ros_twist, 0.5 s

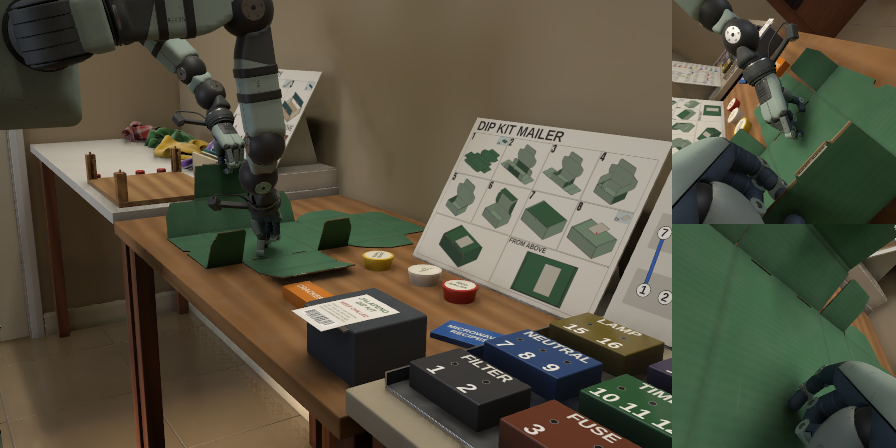R 441 -133 801, 1 0 -100, 57 82 1, 30, tips 13 10 91, 13 69 91, 6 37 62, -9 34 55. L 465 89 921, 0 -5 -100, -5 100 -5, 1, tips 14 -26 90, 17 -40 90, 5 -38 53, -9 -37 47. Base. Camera -124 -1331 1198, 51 83 -25, 85 -52 0

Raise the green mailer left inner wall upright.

right_twist: {linear: {x: 0.000, y: 0.000, z: 0.000}, angular: {x: 0.00, y: 0.00, z: 0.00}}
right_gripper: {position: 0.030}
right_thumb: {thumb_x: 0.000, thumb_y: 0.000, thumb_z: 0.000}
right_index: {index_x: 0.000, index_y: -0.002, index_z: 0.000}
right_middle: {middle_x: 0.000, middle_y: 0.000, middle_z: 0.000}
right_ring: {ring_x: 0.000, ring_y: 0.000, ring_z: 0.000}
left_twist: {linear: {x: 0.000, y: 0.000, z: 0.000}, angular: {x: 0.00, y: 0.00, z: 0.00}}
left_gripper: {position: 0.024}
left_thumb: {thumb_x: -0.003, thumb_y: 0.030, thumb_z: 0.001}
left_index: {index_x: -0.006, index_y: -0.040, index_z: 0.003}
left_middle: {middle_x: 0.000, middle_y: 0.002, middle_z: 0.014}
left_ring: {ring_x: 0.000, ring_y: 0.005, ring_z: 0.014}
cmd_vel: {linear: {x: 0.000, y: 0.000}, angular: {z: 0.000}}
